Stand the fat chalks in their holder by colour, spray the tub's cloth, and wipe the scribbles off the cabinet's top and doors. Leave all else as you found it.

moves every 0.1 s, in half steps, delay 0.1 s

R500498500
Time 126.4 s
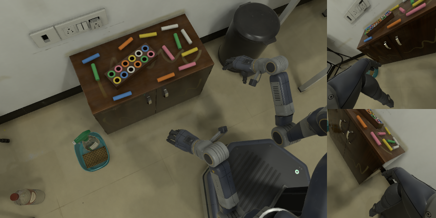C571 R594775387500600500423500564096t515488623i521606624m504606625r487607622l472604602e639763311 L531768305500600500577500436096t515512623i521394624m504394625r487393622l472396602e574763229

R500494500 L500494500
R500482498e500484500 L500482498e500484500
R500468498e502466499 L500468498e502466499
R500456500e500456500 L500456498e500456500
R500448500e497456505 L500448500e495456505
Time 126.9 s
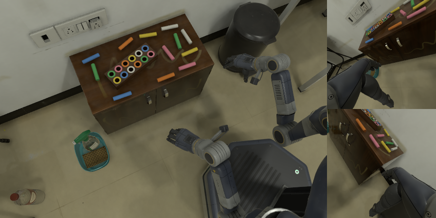C571 R594768388500600500423500564096t515488623i521606624m504606625r487607622l472604602e639757312 L531762304500600500577500436096t515512623i521394624m504394625r487393622l472396602e573757229

R500448498e497456503 L500448500e495458505
R502452499e498458501 L500452498e499458504
R500458498e500460500 L502458499e502460500
R500460500e500460500 L502460500e500460500
R500462500e500460498 L500462500e500460498
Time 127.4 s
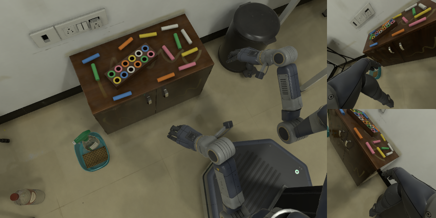C571 R594756387500600500423500564096t515488623i521606624m504606625r487607622l472604602e638745312 L531749305500600500577500436096t515512623i521394624m504394625r487393622l472396602e573745230

R500460498e500458500 L500460498e500458498
R500462498e502458499 L500462498e503458497
R500470500e506460493 L500472498e506460491
L500488500
R500496498
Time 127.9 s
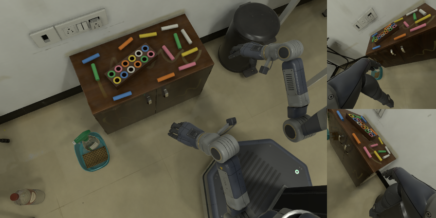C571 R594748388500600500423500564096t515488623i521606624m504606625r487607622l472604602e639735311 L531741305500600500577500436096t515512623i521394624m504394625r487393622l472396602e574735229

hold
hold
L500496498
hold
B504503496
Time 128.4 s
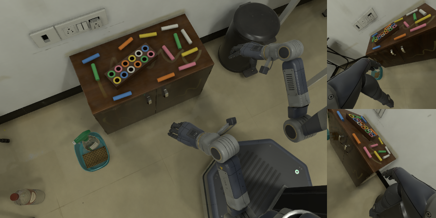C571 R594748387500600500423500564096t515488623i521606624m504606625r487607622l472604602e639736312 L531741305500600500577500436096t515512623i521394624m504394625r487393622l472396602e573736229

B512508490
B521514482
R498500500 B530520474
B538525467
B545528462
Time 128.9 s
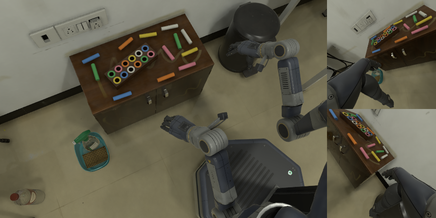C571 R590748391500600500428500570096t515488623i521606624m504606625r487607622l472604602e628736312 L520741314500600500572500430096t515512623i521394624m504394625r487393622l472396602e556736235

B550531457
B554533454
B556535452
B556535451
B555534452
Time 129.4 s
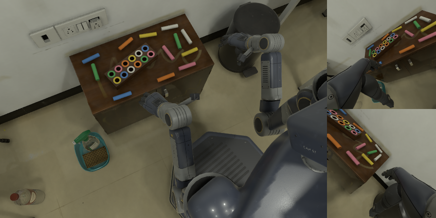C571 R580748402500600500442500581096t515488623i521606624m504606625r487607622l472604602e604736317 L498741337500600500559500419096t515512623i521394624m504394625r487393622l472396602e520736254

B553533455
B548531458
B542527463
B536523469
B528518476
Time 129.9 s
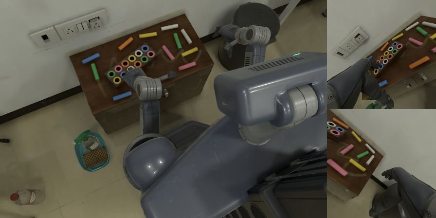C571 R573748412500600500454500589096t515488623i521606624m504606625r487607622l472604602e585736324 L483741360500600500546500411096t515512623i521394624m504394625r487393622l472396602e492736274

B519513483
B510507491
hold
hold
hold
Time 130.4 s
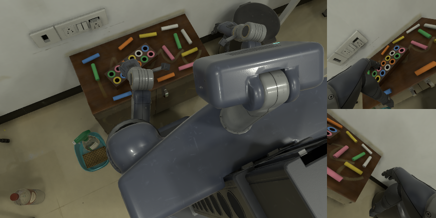C571 R573748414500600500457500590096t515488623i521606624m504606625r487607622l472604602e580736326 L480741366500600500543500410096t515512623i521394624m504394625r487393622l472396602e486736279

hold
hold
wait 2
Lm500501500
Li498500500m500515500r500508501l500501501
Li496500500m500547485r500538496l502520507
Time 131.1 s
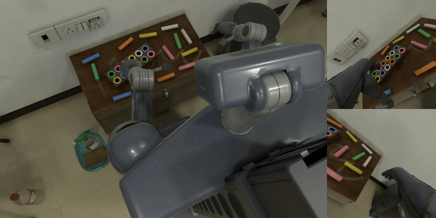C571 R572748414500600500457500590096t515488623i521606624m504606625r487607622l472604602e580736326 L480741366500600500543500410096t515512623i521394624m504395625r487393622l472396602e486736280

Li495500500m501554465r502562471l505552498
Lm502539454r503551451l507561471
Li498500500m502516466r503523453l505538452
Ll502511465
Ll500499484
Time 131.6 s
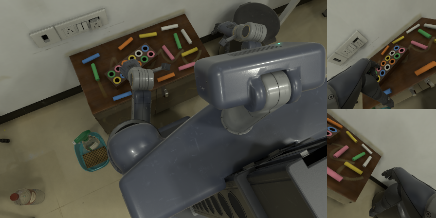C571 R572748414500600500457500590096t515488623i521606624m504606625r487607622l472604602e580736326 L480741366500600500543500410072t515512623i516395624m506456577r490460571l479462569e486736280

hold
Rm500499500 Lr500500499
Ri498500500m500485500r500492501l500499501 Ll500500499
Ri496500500m500453485r500462496l502480507
Ri495500500m501446465r502438471l505448498
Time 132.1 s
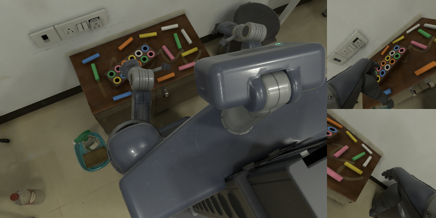C571 R572748414500600500457500590096t515488623i520606624m504595625r487600622l472603603e580736326 L480741366500600500543500410072t515512623i515394624m506457575r490459567l478461560e486736280

Rm502461454r503449450l507439471
Ri498500500m502484466r503477453l505462452
Rl502489465
Rr500500492l500501484
hold
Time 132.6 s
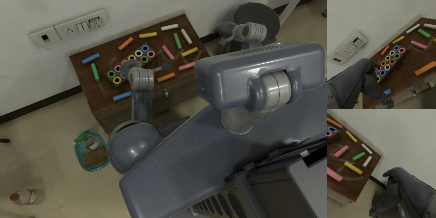C571 R572748414500600500457500590072t515488623i515605624m506544575r490540568l479539563e580736326 L480741366500600500543500410072t515512623i515394624m506457575r490459567l478461560e486736280

R496500501501506502500r500500499 L506504501501500496500
R488504505502516507500r500500499l500500499 L517514506505500489500
R479506509503530511500 L532524514509500482500t500492502i500508502
R472510512504544516500 L544534521513502472500t500488502i500511502
R465512516508554518500t500508502i500492502 L553544526517502465500t500489501i500513501
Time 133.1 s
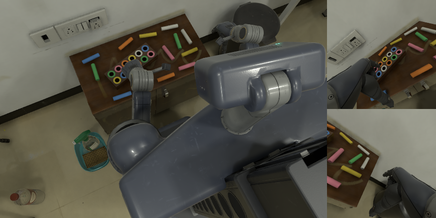C571 R569749416494600502473496596072t515488623i515606624m506543575r490540566l478539560e581736322 L485745368510599504542499409065t515508624i515400625m506457575r490459567l478461560e487736276

R459516517509560521500t500512502i500489502 L559550529518500461500t500490500i500511500
R456516518509562523500t500511501i500487501 L559550527517500463500t500491499i500510499
R456516520508564525500t500510500i500489500 L552548523516502469500t500490500i500511500
R454516518508564525500t500509499i500490499 L539542518514502477500t500489500i500512500
R454516518508564525500t500510500i500489500 L524532512508500483500t500489500i500512500
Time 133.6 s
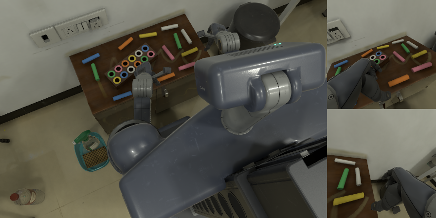C571 R557753421479596517531490595048t515503625i515588626m506543575r490540566l478539560e584736319 L501758376540590517541499409038t515491625i515419625m506457575r490460567l478461560e489735267

R456516518508564525500t500511500i500488500 L513518505504500491500t500491500i500507500
R456514520509566523500t500511500i500488500 L506508501t500491500i500505500
R456516518507560520500t500509500i500493500 Lt500499499i500505499m500500499r500500499l501500499
R463518516507552520500t500509500i500495500 Lt501488497i502516496m500500497r500500497l501500498
R473518510506540516500t500501499i500495499m500500499l501500499 Lt500499500i500501500m500499500r499500500l500500499
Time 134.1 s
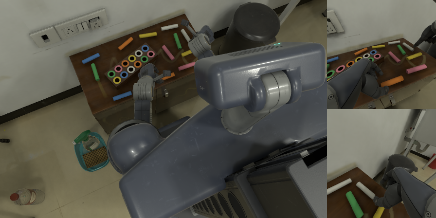C571 R545758427475589538578496562024t515519625i515572625m506543575r490540566l478539560e577735329 L504761378546587520541500409020t515479624i516431625m506457574r490460566l479461560e489735267

R482516506504526509500t501512497i502484496m500500497r500500498l501500498 Lt501488498i501508498m500500499r500500499l500500499
R489512503501514504500t500501500i500498500m499500500r499500500l500500499 Lt499502501i498493502m500500502r500500501l500500501
Rt501511498i501492498m500500499r500500499l500500499
Rt499498501i498507502m500500502r500500501l500500501
R502498499500500502500 Li500498500
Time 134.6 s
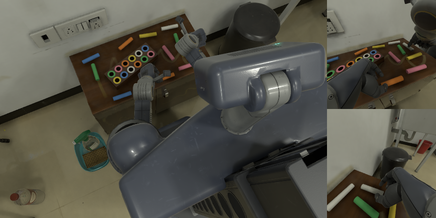C571 R541761429477587544588499547009t516529623i517562624m506543573r490540565l479539559e574735332 L504761378546587520541500409015t515474624i515432625m507457575r490460566l479461559e489735267

hold
hold
Ri500501500
hold
L500498498
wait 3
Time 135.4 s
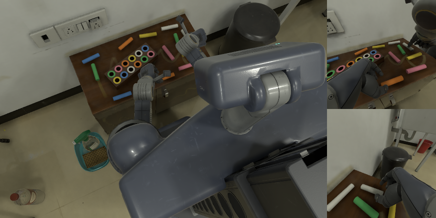C571 R541761429476587544588500547017t515524624i515569625m506543575r490540566l479539560e575735332 L504761377545587520541500409017t515476624i515431625m507457575r490460566l479461560e489735266

L502508499
L502516499t500499500
L502524499t500495499i500504499m500500498r500500499l500500499
L502528499502498499500t500498500i500502500m499500500r500500501l501500500
L502522499t500497500i500502500m500500499r500500499l500500499
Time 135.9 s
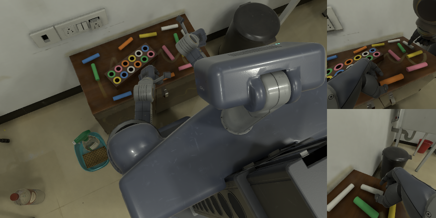C571 R541761429476587544588500547017t515524624i515569625m506543575r490540566l479539560e575735332 L504766377546586521541500409013t515473624i515433625m506457574r490460566l479461559e490735265

L500516498500500500500t500499501m500500501r500500501l500500501
L500508500t500491500i500509500
Lt500498500i500502500m499500500r499500500l501500500
Lt500493498i501507498m500500497r500500497l500500498
Li501505499l501500497
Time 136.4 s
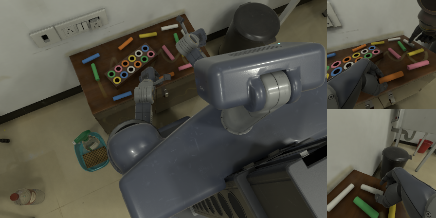C571 R541761429476587544588500547017t515524624i515569625m506543575r490540566l479539560e575735332 L504768377546586521541500409005t516468624i516438625m506456573r490460564l479461558e490735265

Li500504499m500500497r500500497
Lt500496499m500500497r500500497l501500497
Lt500498500i500503499m500500497
Lm500500497r500499498l500499498
hold
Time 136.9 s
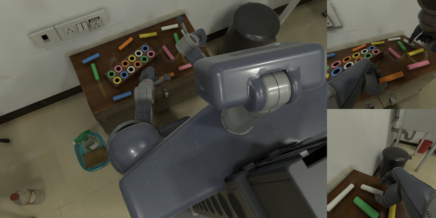C571 R541761429476587544588500547017t515524624i515569625m506543575r490540566l479539560e575735332 L504768377546586521541500409006t515468624i515438625m506456568r490460561l479460555e490735265

hold
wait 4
L500490500
L498478501499502504500
L490464506497506514500
L483454510492512523500
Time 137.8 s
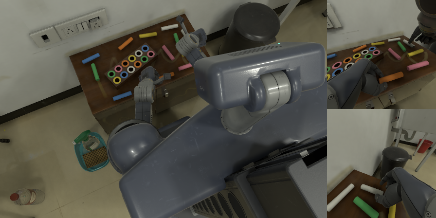C571 R541761429476587544588500547017t515524624i515569625m506543575r490540566l479539560e575735332 L504766378544588519540500408006t515468624i515438625m506456568r490459560l479460554e489735267

L473450516487518534500
L466448520487524546500
L462450521487528554500
L461456523488528559500
L461460523489528559500
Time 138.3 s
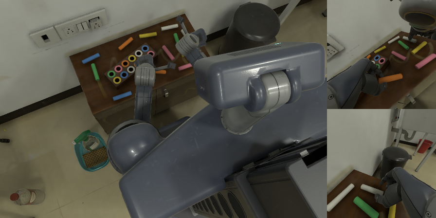C571 R541761429476587544588500547017t515524624i515569625m506543575r490540566l479539560e575735332 L494753382508600503520502402006t515468624i515438625m506456568r490459560l479460554e485735287

L460464521493528560500
L458468519497530561500
L458472519500530560500
L458474519504528559500
L456478518508528560500
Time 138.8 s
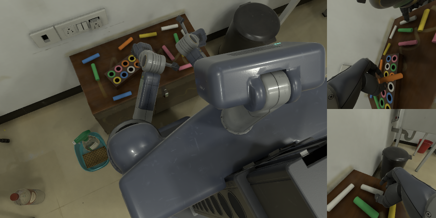C571 R541761429476587544588500547017t515524624i515569625m506543575r490540566l479539560e575735332 L479743389449586506489501401006t515468624i515438625m506456568r490459560l479460554e483734294

L459486515511528556500t501496499
L462492513512526552500
L468500511510522542500
L475506508509516531500
L486512505506510518500
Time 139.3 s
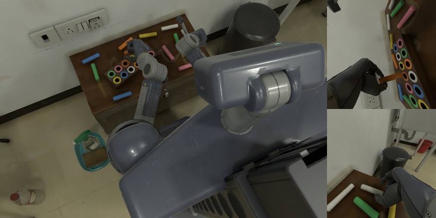C571 R541761429476587544588500547017t515524624i515569625m506543575r490540566l479539560e575735332 L469740393422557526469500405006t516468624i515438625m506456568r490459560l479460554e484735284

L494512501504504509500
L499506498
L500502498
hold
hold
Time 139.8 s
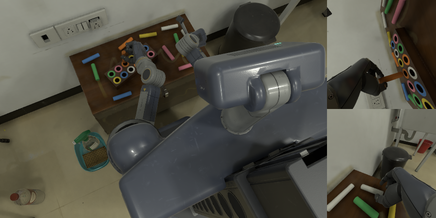C571 R541761429476587544588500547017t515524624i515569625m506543575r490540566l479539560e575735332 L467742393419551529466500406006t516468624i515438625m506456568r490459560l479460554e484736282

L500500498
L499504498502500499500
L497508495
L497510495502500499500
L497510495
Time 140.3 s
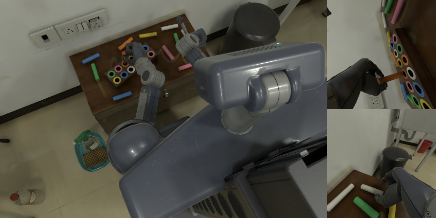C571 R541761429476587544588500547017t515524624i515569625m506543575r490540566l479539560e575735332 L467744393420552530466502406006t516468624i515438625m506456568r490459560l479460554e485736280

L499510498502500500500
L500510500
L500512500
L500512498
L500512498t501495499i501504499
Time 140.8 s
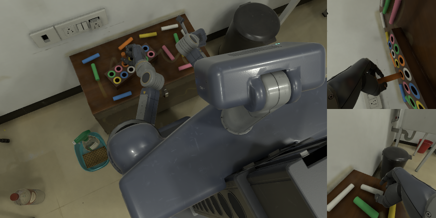C571 R541761429476587544588500547017t515524624i515569625m506543575r490540566l479539560e575735332 L467747393420551531466503406005t515467624i515438625m506456568r490459560l479460554e485736279

L500512498t501496499
L500514500t501495499i501505499r500499499
L498512500m500500499l500500499
L499512498t501494498i500506498m500499498r500499498l500499498
L500510498t501494499i500506499m500499498r499499498
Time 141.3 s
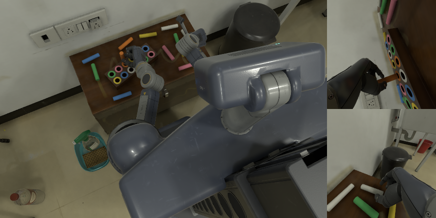C571 R541761429476587544588500547017t515524624i515569625m506543575r490540566l479539560e575735332 L467750393420551530466502406000t516463623i516443624m506456566r490458559l479460553e485736278

L500506500t500498500i500503500m500499498
Lt499503502i499497502m500501509r500502508l500502507
Lt499503501i499497501m500501509
Lt499503501
Lt500498500i500502500r500500501
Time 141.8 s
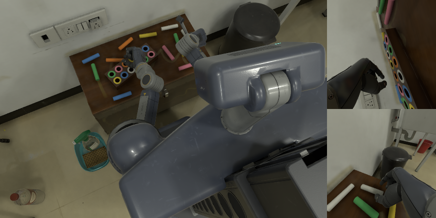C571 R541761429476587544588500547017t515524624i515569625m506543575r490540566l479539560e575735332 L467751393420551530466502406000t515464624i516442625m506456574r490460566l478461559e485736278

Lt500494498i501506498m500500498r500500498l501499498
Lt500492498i501507498m500500497r500500497
Lt500502501i500498501m500500501r500500501l500500501
Ll500500501
Lt500504501l500500501
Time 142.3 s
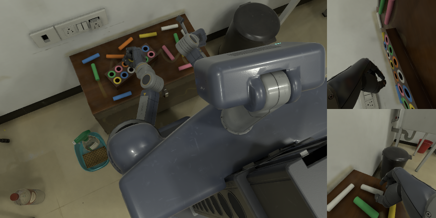C571 R541761429476587544588500547017t515524624i515569625m506543575r490540566l479539560e575735332 L467751393420551530466502406000t515462624i516444625m506456574r490460566l479461559e485736278

R499496498 L498498493501498496500
R493490494 L490494483502490490500
R483484487500498500500 L479490470507482481500
R467484475500496500500 L466484454509474471500
R449488463500494500500 L459480440511466464500t500506500i499494500
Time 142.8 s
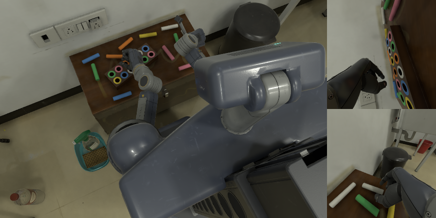C571 R537759426476587543587500549017t515524624i515569625m506543575r490540566l479539560e574735332 L463750386424561523479511403000t515464624i516443626m506456574r490460566l479460559e487736274

R434494451500492500500 L453478433513460458500
R425500444502490500500 L449478430513460456500t500505500i499495500
R431506448502490500500 L447476429513458456500t500508500i499492500
R445510457500492500500 L448476427511458455500
R462512472 L448478427511458455500
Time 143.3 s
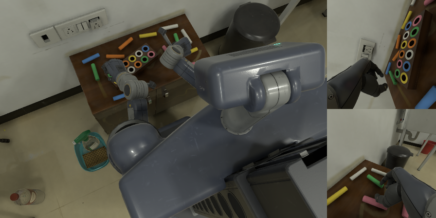C571 R519760412472587542583500555017t515524624i515569625m506543575r490540566l479539560e572734331 L449744365453588507528522407016t515475624i515432625m506456574r490460566l479460559e491735267

R477510484500498500500 L448478427513458454500
L446478425513458454500
L446478425513458456500
L446480427513460456500
L449484430512462460500
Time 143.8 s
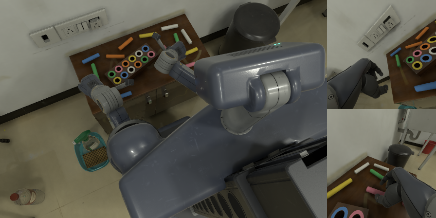C571 R516761411472587542583500556017t515524624i515569625m506543575r490540566l479539560e571734331 L437740347488599508566514426017t515476624i515431625m506456574r490460566l479460559e494735269

L458490438509466463500
L467496451507474471500
L477502468505482481500
R500500498 L488504483502490490500
L496502493501496496500
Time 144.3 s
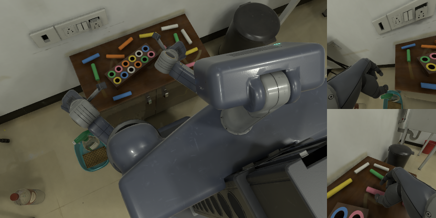C571 R517761411472587542583500556017t515524624i515569625m506543575r490540566l479539560e571734331 L429739335510598514582500442017t515476624i515431625m506456574r490460566l479460559e492736273

hold
hold
R500508500 L483496492
R500518500i500499500 L465494483
R500524500t501505499i501494499m500500498r500500499l500500499 L454494478
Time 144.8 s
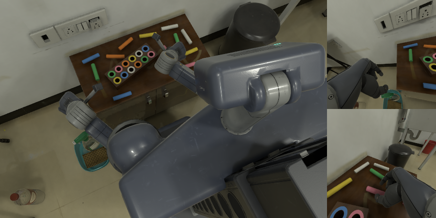C571 R516763411472587542583500556017t515524624i515569625m506543575r490540566l479539560e572734331 L426739333510598514582500443017t515476624i515431625m506456574r490460566l479460559e491736275

R502526499t500502500i500498500m500500499r500501500l501500500 L450498475
R502522499t500503499i500497499r500500499 L458502479498500501500
R500516500t499501500i499498500m500500501r500500501 L468504486
R500508500500500502500t500509501i500496501 L483504492
Rt500500501i500500501
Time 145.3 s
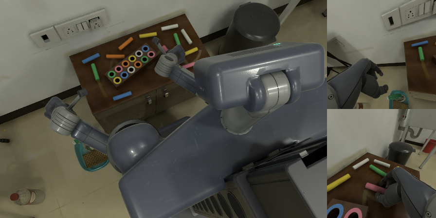C571 R516768411472586542583500556009t515530624i515564625m506543574r490540566l479539560e572735330 L416739329510599513582500443017t515476624i515431625m506456574r490460566l479460559e486736279

Rt500505499i501494498m500500499r500500498l500500499
Rt500508497i501489497m500500497r500500497l500500497
Rt500509498r500500497
Rt500505499i501495499m500500497r500500497l500500497
Rt500504499i501496499m500500497r500500497
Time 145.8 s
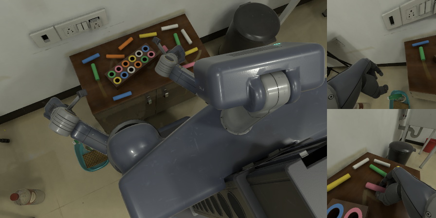C571 R516768411472586541583500556005t516532624i516561625m506543571r490540563l479539556e572735330 L416739329510599513582500443017t515476624i515431625m506456574r490460566l479460559e486736279

Rm500500497l500501498
Ri500496499r500501499
hold
hold
hold
